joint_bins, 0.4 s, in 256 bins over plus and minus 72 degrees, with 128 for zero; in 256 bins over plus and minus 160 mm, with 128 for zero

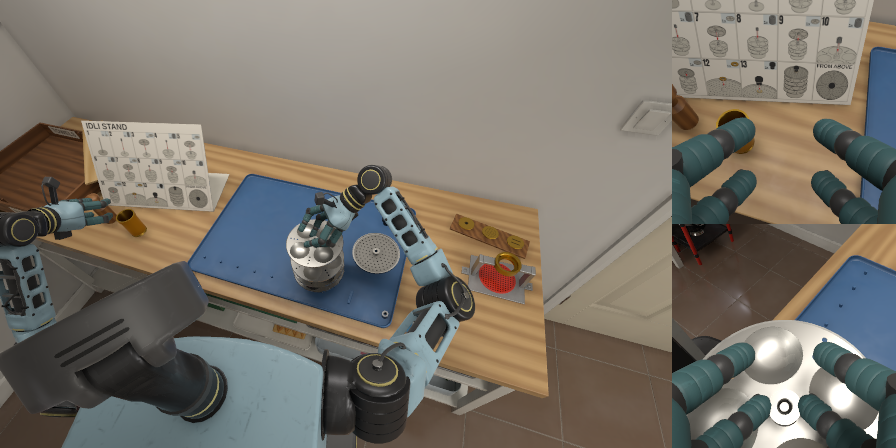R joints 56 38 -40 94 110 -96 30, 445 -85 218, -29 70 -65, 93 38 0, 34, tips 19 -25 131, 19 25 131, -19 16 131, -19 -15 131. L joints 7 48 37 120 57 -93 91, 481 470 272, 76 0 -64, 0 -100 0, 34, tips 19 25 131, 19 -25 131, -19 -26 131, -19 26 131. Torso joints 680. Base. Camera -13 -201 892, 60 6 -80, 6 -100 -4

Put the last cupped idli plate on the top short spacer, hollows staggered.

120 129 127 128 124 133 122 77 128 128 128 128 128 128 128 128 128 128 128 128 128 128 128 128 128 128 128 78 128 128 128 128 128 128 128 128 128 128 128 128 128 128 128 128
